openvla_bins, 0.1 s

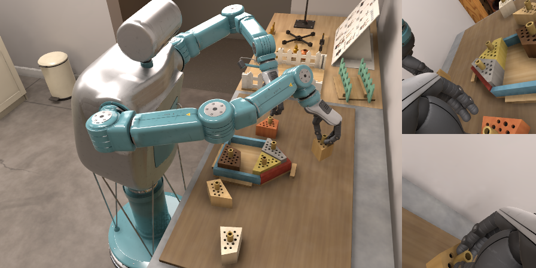R 386 12 1070, 7 77 64, 82 31 -47, 8, tips 15 33 124, 24 57 126, 7 57 125. L 250 -90 1221, 6 77 63, -35 -58 74, 29, tips 15 -25 125, 24 -69 125, 7 -69 125. Base. Camera 845, -7 -77 -63

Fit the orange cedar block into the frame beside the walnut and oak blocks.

124 127 126 127 119 120 0 128 128 128 128 128 128 128 128 128 128 128 128 128 128 128 78 128 128 128 128 128 128 128 128 128 128 128 128
